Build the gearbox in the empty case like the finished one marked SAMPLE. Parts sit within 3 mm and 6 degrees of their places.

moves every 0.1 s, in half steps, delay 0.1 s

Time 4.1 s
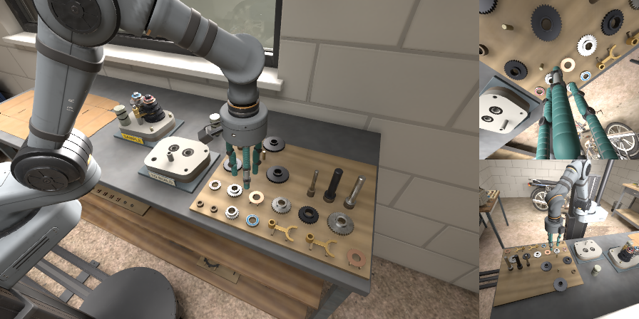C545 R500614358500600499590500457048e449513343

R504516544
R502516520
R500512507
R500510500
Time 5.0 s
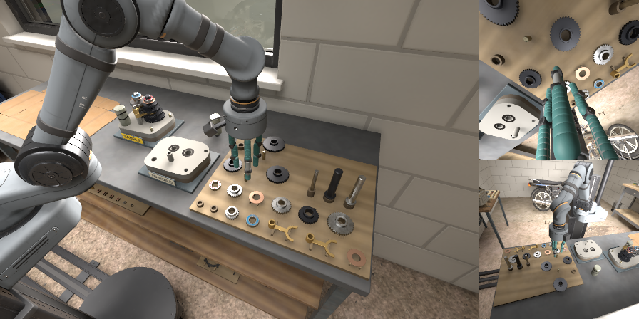C545 R501618367500600500590500457048e452517350

R498514503500500500474
R495528504
R498532503
R499526502
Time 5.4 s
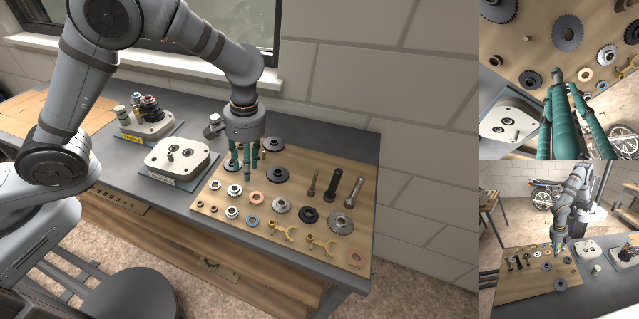C545 R500622368500600500590500457041e453517350

R500520500
R500512500
hold
hold
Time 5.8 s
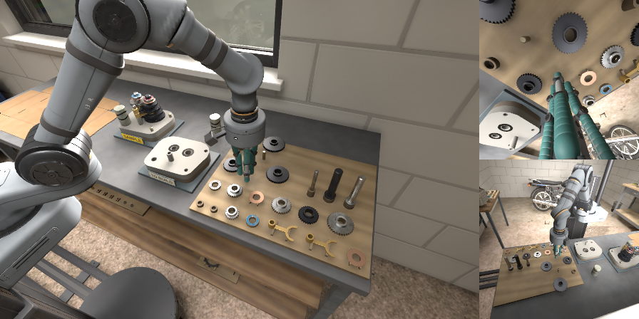C545 R500626368500600500590500457022e454519351

R500500500500500500478
hold
hold
hold
hold
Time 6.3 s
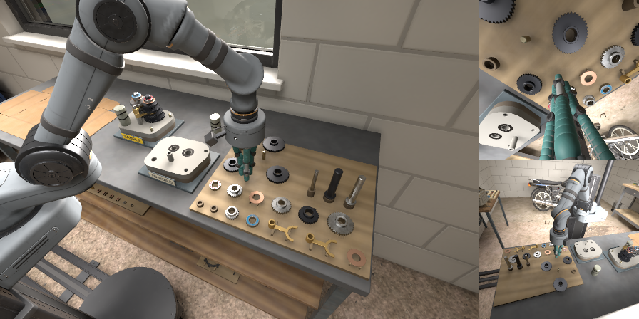C545 R500626368500600500590500457010e454519351

hold
hold
hold
hold
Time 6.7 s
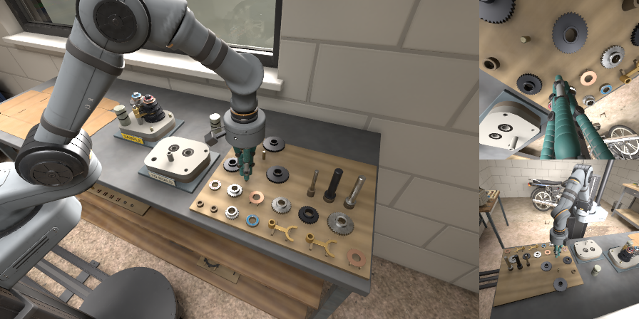C545 R500626368500600500590500457008e454519351

hold
R498476499
R494452499
R474446501
